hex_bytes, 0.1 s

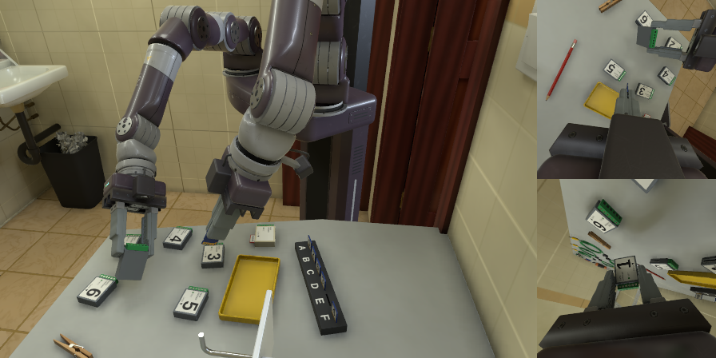R -234 406 473, 10 56 -82, 75 51 43, 39. L -87 349 448, -44 89 6, -23 -18 96, 1. Camera 487, -2 51 86, 100 3 0

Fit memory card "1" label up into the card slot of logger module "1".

8078027F97A47C7985FEA86D8218127E08518FFFF8
